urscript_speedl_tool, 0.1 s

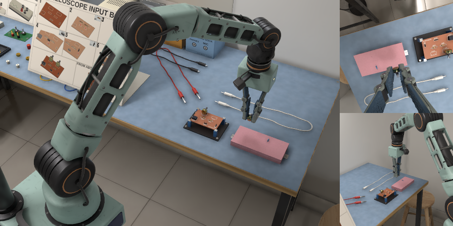R 236 870 904, 1 100 0, -87 1 49, 15. Base. Camera 1752, 0 69 72, 100 1 0

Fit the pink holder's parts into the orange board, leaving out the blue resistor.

speedl(in_tool([-0.003, 0.230, 0.001, 0.00, 0.00, 0.00]), a=5)
rq_move(255)
set_base([0.000, 0.000, 0.00])
